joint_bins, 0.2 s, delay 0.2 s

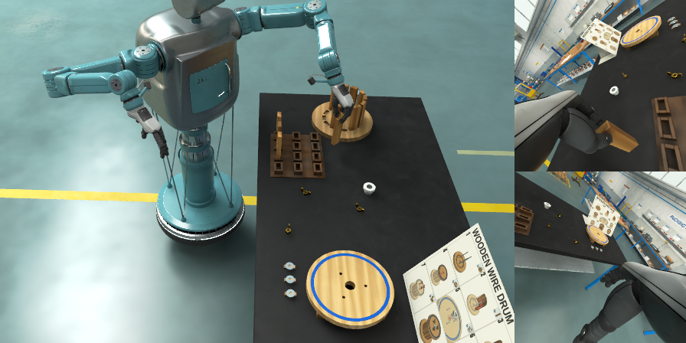R joints 93 107 -65 133 -92 72 -151, 358 -419 1103, 0 0 -100, 100 0 0, 96, tips 15 -12 123, 21 106 124, 4 106 125. L joints 115 41 -113 89 74 -53 53, 623 233 1023, 0 0 -100, -100 4 0, 3, tips 15 -33 124, 16 -58 125, 6 -45 63. Torso joints 305. Base. Camera 1451 -1032 2157, -51 51 -69, 69 72 2

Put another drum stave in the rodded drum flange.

128 128 128 128 128 128 128 255 128 128 128 128 128 128 128 128 128 122 142 136 121 157 134 66 0 128 128 128 128 128 128 128 128 128 128 128 128 128
